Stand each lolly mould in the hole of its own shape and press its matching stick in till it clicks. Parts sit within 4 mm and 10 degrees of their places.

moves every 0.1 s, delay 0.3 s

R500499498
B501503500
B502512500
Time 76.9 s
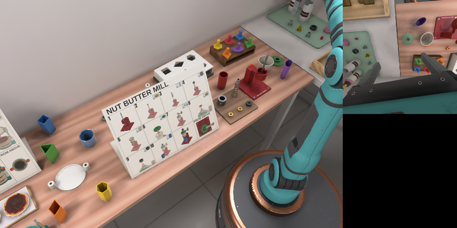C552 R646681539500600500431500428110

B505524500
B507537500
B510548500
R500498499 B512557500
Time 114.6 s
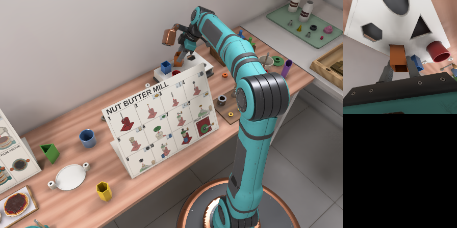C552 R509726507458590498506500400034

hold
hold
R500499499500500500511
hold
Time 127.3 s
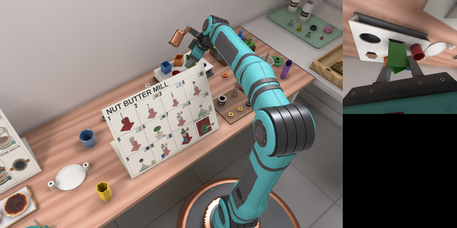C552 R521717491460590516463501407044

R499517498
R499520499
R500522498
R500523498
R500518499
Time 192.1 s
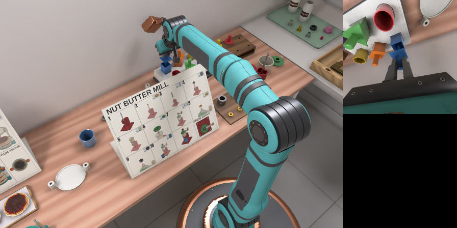C552 R494713497479590539413501451015

R500509499
hold
R500505500
hold
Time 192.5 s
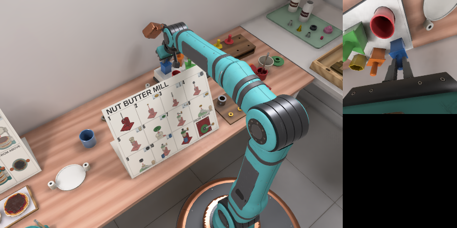C552 R494720497479590539413501451015

hold
R500502500
R500499499500501500518
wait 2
R501497499500500500500
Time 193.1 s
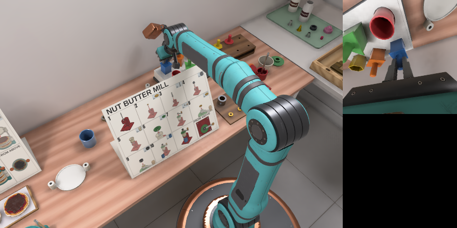C552 R494720496479589540413501451015

R501496499
R501490499
R500482499
R500471499
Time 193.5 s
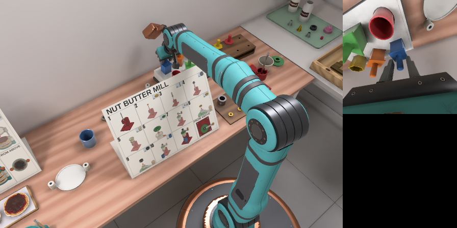C552 R494720497479589540412501452033

R502464500
R514461505
R530462511
R547472519500499500500
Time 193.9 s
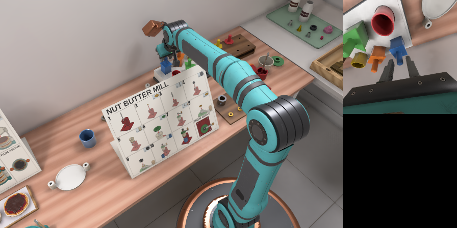C552 R494715497479590540412501452033

R557484526
R562497531500498500500
R563505533
R562511534500498500500
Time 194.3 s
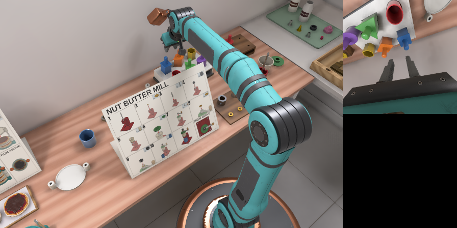C552 R502703500479590539412501452033

R561513535
R559516535500499500500
R559519536500499500500
R558520535500498500500
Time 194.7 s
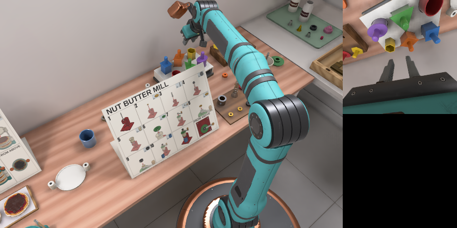C552 R523704511478590539414500450033

R557521535
R555518532
R550516529
R540513523
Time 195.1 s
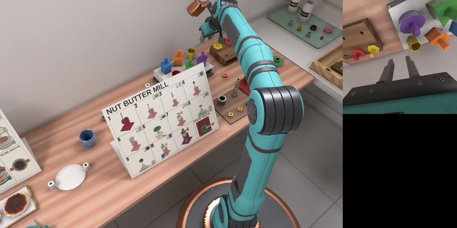C552 R543710524477590538415500448033

R528510517
R514509511
R505509506
R499509504
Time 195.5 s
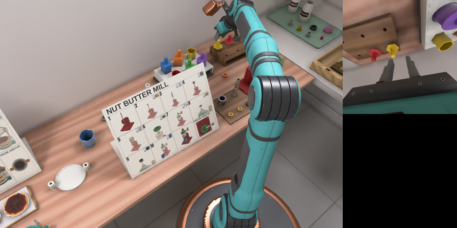C552 R560717535476590538415499447033

R497508502
R498505501
hold
R500499499
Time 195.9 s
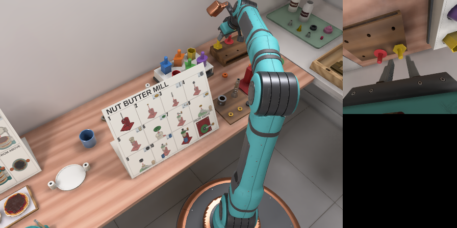C552 R564720538476590538415500447033

hold
hold
R498506502500499500500
R495514506
R494521509
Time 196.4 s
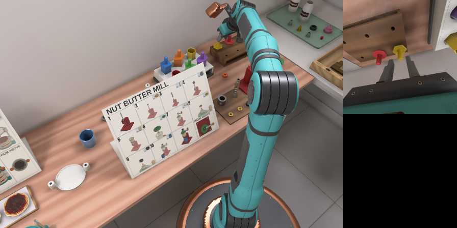C552 R563722539477590538415500447033

R493522509
R495518507
R496514505
R498508502
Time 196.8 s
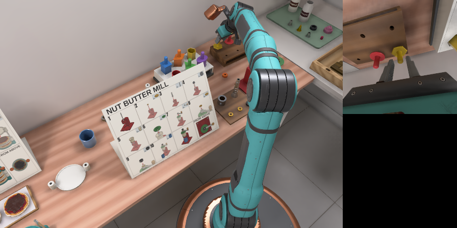C552 R562727541476590537415500447033

R499503501
R499500499
hold
R500499499500499500477
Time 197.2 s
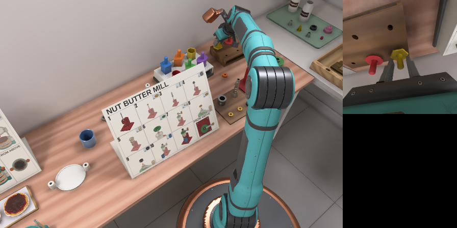C552 R560732543476590537415500447033

hold
hold
hold
hold
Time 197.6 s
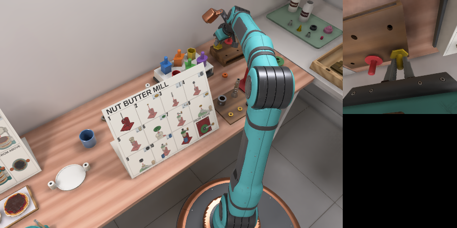C552 R560732543476590537416500446015

hold
R500490498
R500480498
R500467499
R498459498
R491453491501499500500
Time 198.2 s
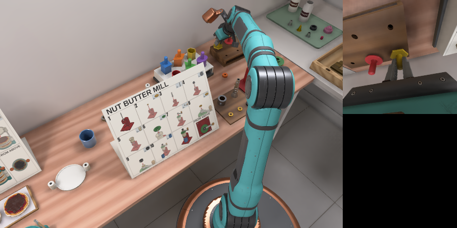C552 R560731543476590537416500446014

R481452481501498500500
R467456471501495500500
R455464465500493500500
R447473462499491500500
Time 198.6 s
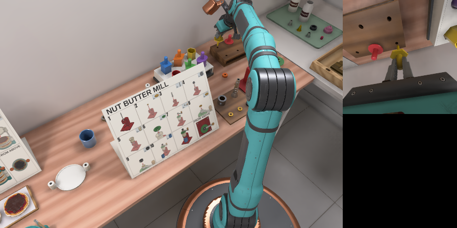C552 R559718542476590537416500446014

R443479462499491500500
R444484466499492500500
R448488470500494500500
R458492478500496501500
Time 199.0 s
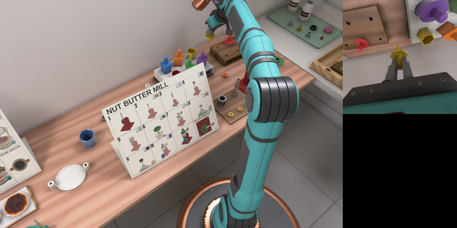C552 R544707531474590535421501439014

R470496484
R483502491
R492508496
R498510498
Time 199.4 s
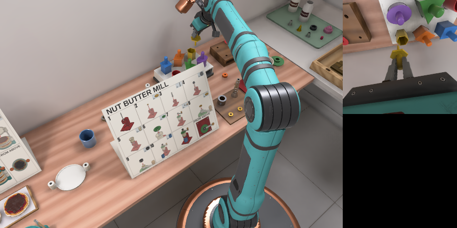C552 R527703521471590533425501434014

R500509499
R501505499
hold
hold
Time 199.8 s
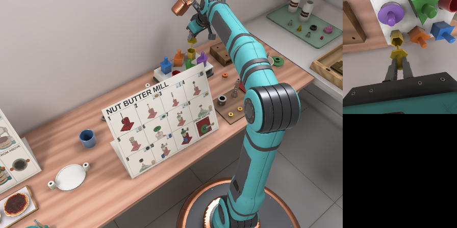C552 R524706520471590533425500434014

hold
R500511498
R501522498500501499500
R501530498
R500527499
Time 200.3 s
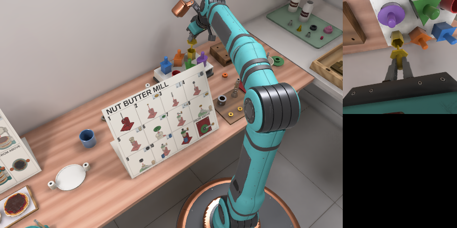C552 R524707520471590533425500434014

R500520498
R500514498
R500510499
R500509499
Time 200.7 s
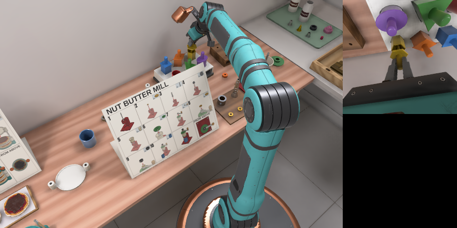C552 R525715520472590533425500434014

hold
hold
hold
R500502499
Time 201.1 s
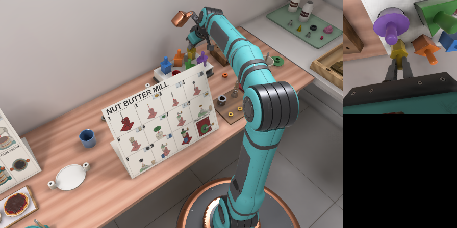C552 R525720520471590533425501434014

R500499498500500500518
R500498498
hold
hold
R500496499
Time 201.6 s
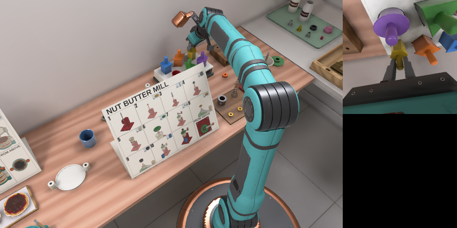C552 R525720520471590533425500434031

R500490499
R500482499
R500471498
R502464499
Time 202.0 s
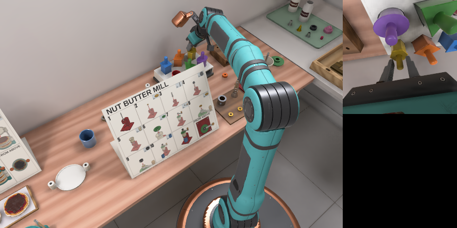C552 R525719520471590533425500434032

R513461504500501500500
R526465509500502500503
R542475517500505500500
R551487521500508500500
